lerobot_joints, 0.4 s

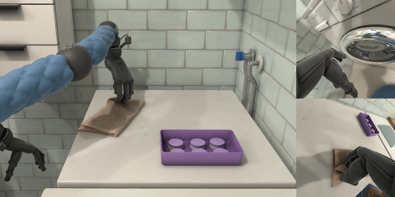R joints 116 1 -97 42 89 -108 135, 690 -102 889, 3 30 -95, -12 -94 -30, 32, tips 17 23 123, 26 71 125, 6 70 125, -15 69 121. L joints 15 1 -53 131 -24 -109 41, 364 18 665, -11 0 -99, -99 0 11, 96, tips 17 13 122, 29 -106 123, 6 -107 125, -18 -107 121. Torso joints 183. Camera 21 -908 1298, 66 65 -38, 71 -71 0
{"right_j1.pos": 115.6, "right_j2.pos": 1.5, "right_j3.pos": -96.8, "right_j4.pos": 42.1, "right_j5.pos": 88.9, "right_j6.pos": -108.1, "right_j7.pos": 135.2, "right_grip.pos": 33, "right_thumb_x.pos": 16.7, "right_thumb_y.pos": 22.6, "right_thumb_z.pos": 123.5, "right_index_x.pos": 25.7, "right_index_y.pos": 71.3, "right_index_z.pos": 125.0, "right_middle_x.pos": 5.6, "right_middle_y.pos": 70.5, "right_middle_z.pos": 124.9, "right_ring_x.pos": -14.6, "right_ring_y.pos": 69.3, "right_ring_z.pos": 121.1, "left_j1.pos": 15.0, "left_j2.pos": 1.5, "left_j3.pos": -53.3, "left_j4.pos": 131.2, "left_j5.pos": -24.5, "left_j6.pos": -109.0, "left_j7.pos": 41.1, "left_grip.pos": 100, "left_thumb_x.pos": 16.9, "left_thumb_y.pos": 12.7, "left_thumb_z.pos": 122.0, "left_index_x.pos": 29.1, "left_index_y.pos": -106.0, "left_index_z.pos": 123.5, "left_middle_x.pos": 5.6, "left_middle_y.pos": -106.9, "left_middle_z.pos": 124.6, "left_ring_x.pos": -18.0, "left_ring_y.pos": -107.0, "left_ring_z.pos": 121.0, "t1.pos": 182.5}

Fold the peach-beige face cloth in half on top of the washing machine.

{"right_j1.pos": 114.4, "right_j2.pos": -0.3, "right_j3.pos": -92.3, "right_j4.pos": 39.9, "right_j5.pos": 89.9, "right_j6.pos": -103.0, "right_j7.pos": 131.3, "right_grip.pos": 33, "right_thumb_x.pos": 16.7, "right_thumb_y.pos": 22.7, "right_thumb_z.pos": 123.7, "right_index_x.pos": 25.6, "right_index_y.pos": 72.0, "right_index_z.pos": 125.1, "right_middle_x.pos": 5.6, "right_middle_y.pos": 70.5, "right_middle_z.pos": 124.7, "right_ring_x.pos": -14.8, "right_ring_y.pos": 70.4, "right_ring_z.pos": 121.1, "left_j1.pos": 15.0, "left_j2.pos": 1.5, "left_j3.pos": -53.3, "left_j4.pos": 131.2, "left_j5.pos": -24.5, "left_j6.pos": -109.0, "left_j7.pos": 41.1, "left_grip.pos": 100, "left_thumb_x.pos": 16.9, "left_thumb_y.pos": 12.7, "left_thumb_z.pos": 122.0, "left_index_x.pos": 29.1, "left_index_y.pos": -106.0, "left_index_z.pos": 123.5, "left_middle_x.pos": 5.6, "left_middle_y.pos": -106.9, "left_middle_z.pos": 124.6, "left_ring_x.pos": -18.0, "left_ring_y.pos": -107.0, "left_ring_z.pos": 121.0, "t1.pos": 182.5}
